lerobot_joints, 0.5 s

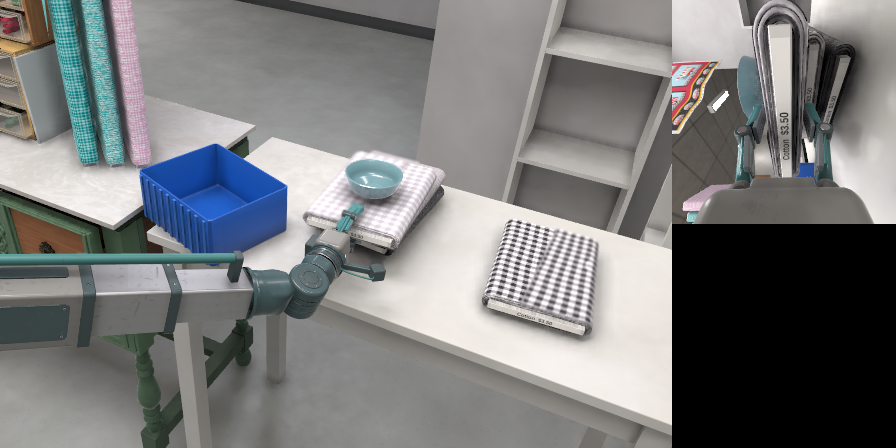R joints 40 76 97 97 105 -44 -20, 760 -400 98, 100 4 0, 0 0 -100, 48. Torso joints 670. Base. Camera -165 -758 776, 76 32 -57, 43 -90 6
{"j1.pos": 40.3, "j2.pos": 75.7, "j3.pos": 96.5, "j4.pos": 96.5, "j5.pos": 104.8, "j6.pos": -44.3, "j7.pos": -20.3, "grip.pos": 50, "t1.pos": 670.1, "forward.pos": 0.0, "left.pos": 0.0, "turn_left.pos": 0.0}

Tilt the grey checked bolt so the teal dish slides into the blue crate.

{"j1.pos": 39.1, "j2.pos": 76.1, "j3.pos": 106.0, "j4.pos": 106.0, "j5.pos": 104.7, "j6.pos": -43.6, "j7.pos": -20.0, "grip.pos": 50, "t1.pos": 670.1, "forward.pos": 0.0, "left.pos": 0.0, "turn_left.pos": 0.0}
